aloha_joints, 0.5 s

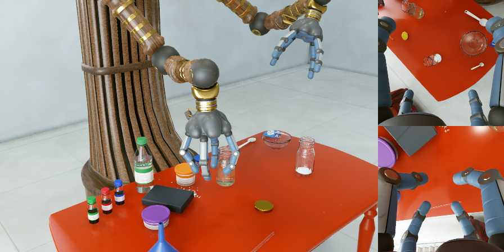R joints -52 36 73 92 -33 -95 -60, 699 -203 154, 12 -1 -99, 81 58 9, 71, tips 0 -46 179, 45 0 179, 0 45 179, -45 0 179. L joints 76 50 -74 110 81 -102 20, 583 332 362, 0 -48 -88, -99 13 -7, 195, tips 0 110 179, 110 0 179, 0 -110 179, -110 0 179. Torso joints 216. Camera 1439 -895 689, -72 59 -37, 64 77 -2
[1.320, 0.872, -1.297, 1.917, 1.420, -1.779, 0.358, 1.00, 0.000, 0.110, 0.179, 0.110, 0.000, 0.179, 0.000, -0.110, 0.179, -0.110, 0.000, 0.179, -0.911, 0.634, 1.280, 1.599, -0.574, -1.651, -1.049, 0.36, 0.000, -0.046, 0.179, 0.045, 0.000, 0.179, 0.000, 0.045, 0.179, -0.045, 0.000, 0.179, 0.216]

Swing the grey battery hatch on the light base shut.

[1.308, 0.779, -1.260, 1.797, 1.607, -1.681, 0.257, 1.00, 0.000, 0.110, 0.179, 0.110, 0.000, 0.179, 0.000, -0.110, 0.179, -0.110, 0.000, 0.179, -0.999, 0.653, 1.437, 1.678, -0.641, -1.672, -0.684, 0.69, 0.000, -0.079, 0.179, 0.079, -0.001, 0.179, 0.000, 0.079, 0.179, -0.079, 0.000, 0.179, 0.216]
